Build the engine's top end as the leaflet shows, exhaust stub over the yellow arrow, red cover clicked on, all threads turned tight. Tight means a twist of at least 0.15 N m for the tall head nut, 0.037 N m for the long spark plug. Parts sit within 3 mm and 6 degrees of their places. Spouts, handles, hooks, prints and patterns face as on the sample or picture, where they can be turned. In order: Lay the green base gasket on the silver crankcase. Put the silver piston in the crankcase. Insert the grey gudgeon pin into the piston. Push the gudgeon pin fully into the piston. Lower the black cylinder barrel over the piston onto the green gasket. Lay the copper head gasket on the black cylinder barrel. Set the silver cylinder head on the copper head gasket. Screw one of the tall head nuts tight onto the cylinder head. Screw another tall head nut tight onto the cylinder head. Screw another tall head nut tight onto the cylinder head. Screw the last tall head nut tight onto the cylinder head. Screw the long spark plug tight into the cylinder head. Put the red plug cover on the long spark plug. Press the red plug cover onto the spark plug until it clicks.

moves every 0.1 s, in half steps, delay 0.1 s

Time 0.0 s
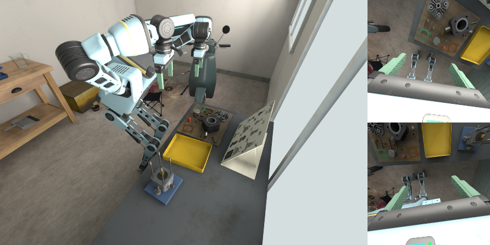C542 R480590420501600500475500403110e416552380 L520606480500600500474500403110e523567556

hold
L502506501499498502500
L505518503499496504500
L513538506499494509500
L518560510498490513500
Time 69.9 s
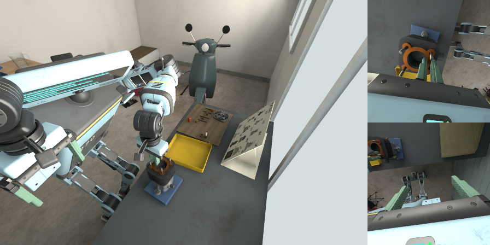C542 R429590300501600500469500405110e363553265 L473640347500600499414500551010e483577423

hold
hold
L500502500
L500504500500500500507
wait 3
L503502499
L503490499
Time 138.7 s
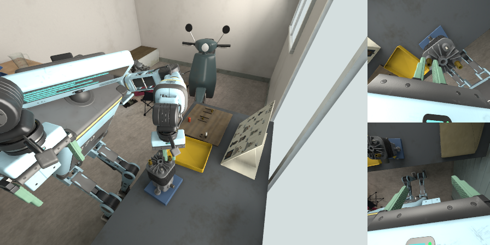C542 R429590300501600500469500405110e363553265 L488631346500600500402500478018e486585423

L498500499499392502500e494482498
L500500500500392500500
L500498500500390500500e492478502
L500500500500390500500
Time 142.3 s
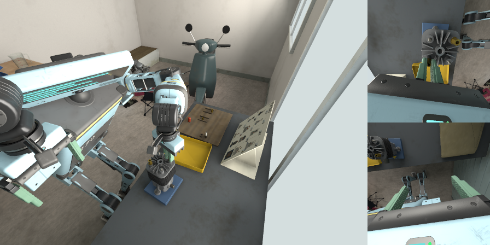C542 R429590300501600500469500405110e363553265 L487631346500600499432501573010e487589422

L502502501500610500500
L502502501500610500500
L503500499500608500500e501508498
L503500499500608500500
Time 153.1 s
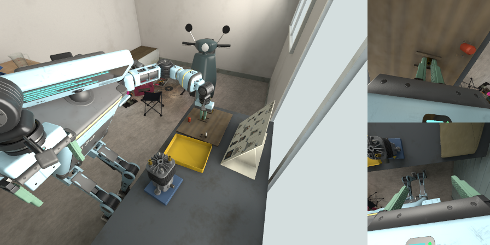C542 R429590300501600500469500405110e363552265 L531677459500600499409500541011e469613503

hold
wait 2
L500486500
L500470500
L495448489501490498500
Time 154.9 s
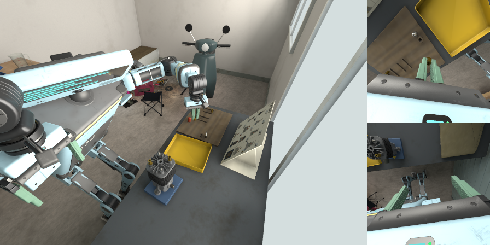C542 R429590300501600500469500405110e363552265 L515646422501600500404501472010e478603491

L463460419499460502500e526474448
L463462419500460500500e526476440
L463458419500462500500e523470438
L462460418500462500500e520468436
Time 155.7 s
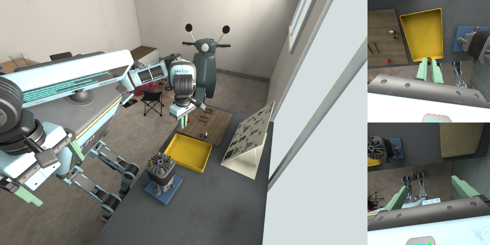C542 R429590300501600500469500405110e363552265 L497628385500600500437500422010e488588460

L464460418500462500500
L464464418500462500500e494462421
L466470419498462499500e490466423
L470478416498462499500e486472421
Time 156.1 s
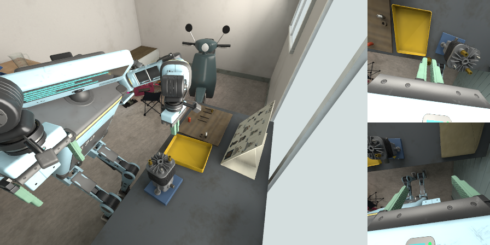C542 R429590300501600500469500405110e363552265 L491621370500600501459501409010e488582447

L474486414500462500500e483478418
L478494412500462500500e480484416
L480502412498462499500e479492418
L483510415498464499500e478500419
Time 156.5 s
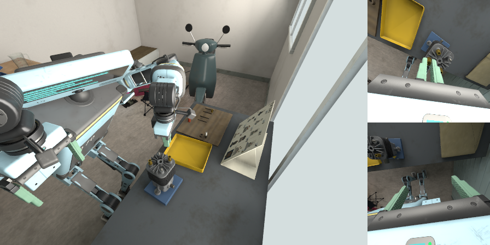C542 R429590300501600500469500405110e363552265 L485618351500600501486501401010e484577429

L486516421498466499500e475502423
L491516438500474500500
L495510461500484500500
L500506483
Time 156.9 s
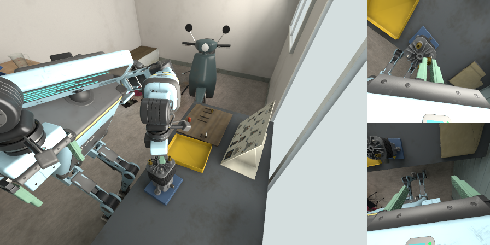C542 R429590300501600500469500405110e363552265 L482621336500600501508501400010e479577413

L501502496498498499500
hold
hold
L494510501
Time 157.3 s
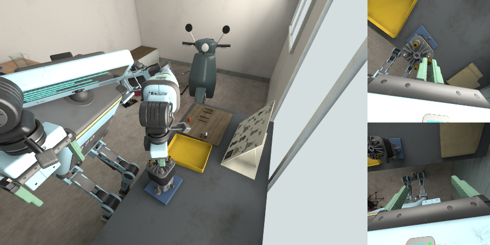C542 R429590300501600500469500405110e363552265 L482622335500600500510500401010e478578411

L490520500
L493524500
L496522499
L498518499
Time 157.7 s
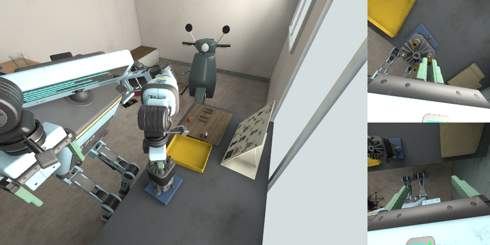C542 R429590300501600500469500405110e363552265 L481626334500600500510500401010e479580411

L500514500
L500512500
L500512500
hold
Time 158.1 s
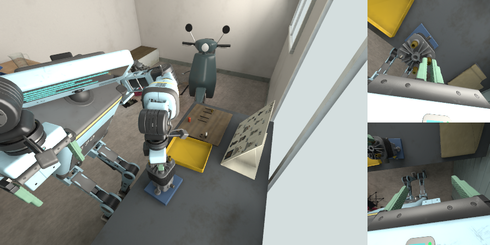C542 R429590300501600500469500405110e363552265 L481629334500600500510500401010e480581411

hold
hold
L500500500500504500500
L500500500500514500500
L500500500500546500500e501504498
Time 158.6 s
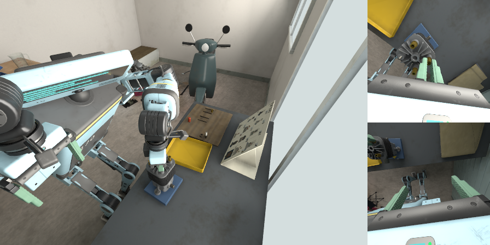C542 R429590300501600500469500405110e363552265 L481630334500600500508500400010e480582411

L500500500500580500500
L500500500500598500500e504512498
L500500500502604501500
L500500500502606501500
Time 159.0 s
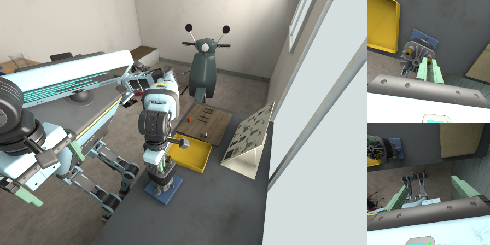C542 R429590300501600500469500405110e363552265 L481630334500600500460500409010e481583411

L500500500500608500500e503510499
L502500501500608500500
L502500501502606501500
L502500501500606500500e502508497
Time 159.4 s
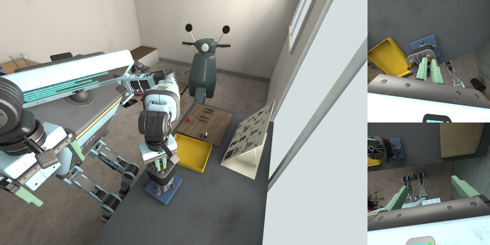C542 R429590300501600500469500405110e363552265 L481630334500600500407500465010e482586411

L502500501500608500500
L502500501500608500500
L502500501500606500500
L502500501500606500500e502506501
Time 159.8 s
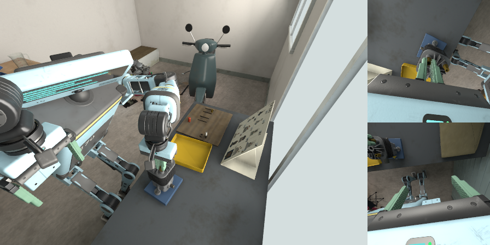C542 R429590300501600500469500405110e363552265 L481630334500600500409500542010e482589410

L502500501500608500500
L502500501500608500500
L502500501500606500500
L502500501500608500500e501506498
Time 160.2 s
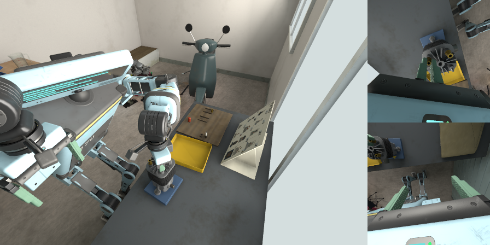C542 R429590300501600500469500405110e363552265 L481630334501600500466500594010e483591410

L502500501500608500500
L502500501500608500500
L502500501500606500500e501506498
L502500501500608500500
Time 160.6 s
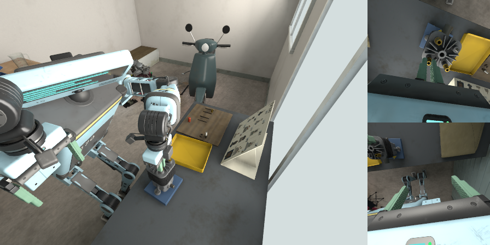C542 R429590300501600500469500405110e363552265 L481630334501600499544500590010e483594410

L502500501500600500500
L502500501500564500500e500498500
hold
hold
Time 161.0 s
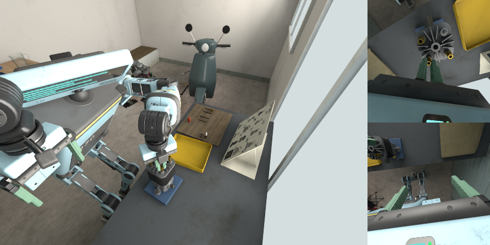C542 R429590300501600500469500405110e363552265 L481630334500600499590500544010e483594410

hold
L500500500500500500510
L502500501500500500508
hold
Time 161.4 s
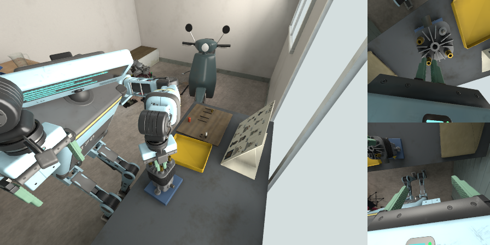C542 R429590300501600500469500405110e363552265 L481630334500600499591500542018e483594410

hold
L498500499500476500500e498492499
L498500499500432500500e496476502
L500500500500402500500
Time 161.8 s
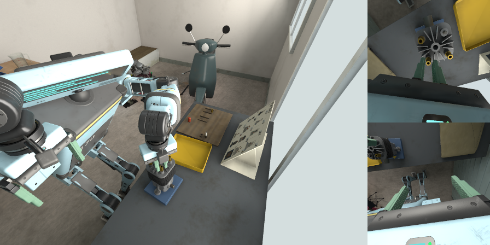C542 R429590300501600500469500405110e363552265 L481630334500600500584500554018e483593410

L500500500500392500500e497480505
L501502498500392500500
L500500500500392500500
L500502500500392500500e498490503
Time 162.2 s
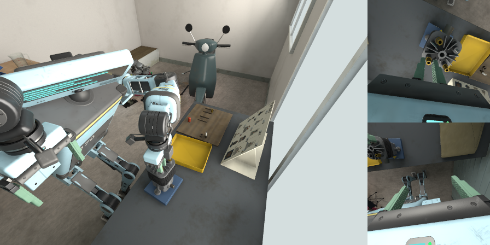C542 R429590300501600500469500405110e363552265 L481630334500600500511500599018e482589411

L500500500500392500500
L500500500500392500500e497486505
L500502500500390500500
L500502500500390500500
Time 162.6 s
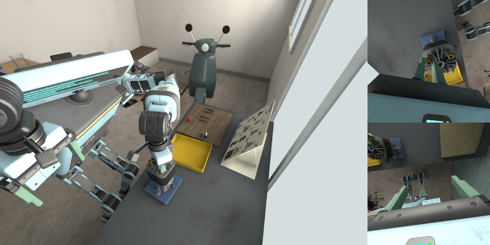C542 R429590300501600500469500405110e363552265 L481630334501600500444501583018e482587411

L500502500500392500500e496486502
L500500500500392500500
L500500500500390500500e494482501
L500500500500392500500
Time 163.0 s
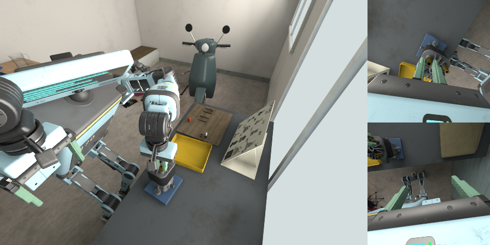C542 R429590300501600500469500405110e363552265 L481630334500600500401501517018e481584411

L498502499500392500500
L500502500500392500500
L500502500500390500500
L500500500500390500500e494486501
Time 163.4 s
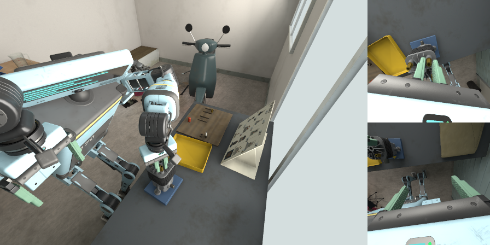C542 R429590300501600500469500405110e363552265 L481631334501600500419501441018e480582411

L500500500500392500500
L500502500500392500500e492480502
L500502500500392500500
L498500499500390500500
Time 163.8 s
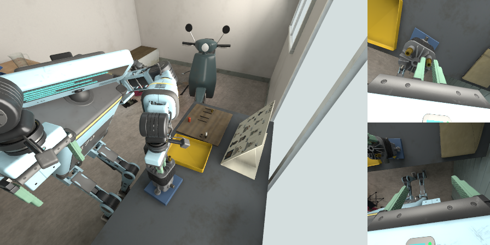C542 R429590300501600500469500405110e363552265 L481631334500600500487500401018e479578411

L500500500500390500500e489478502
L500502500498392499500
L500500500500392500500
L500500500500416500500e490482500
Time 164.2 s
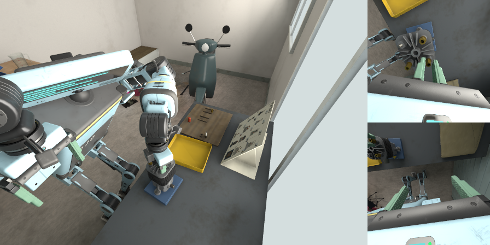C542 R429590300501600500469500405110e363552265 L481631334500600500562500422018e477574411

L500500500500458500500
hold
hold
L502500501500500500482
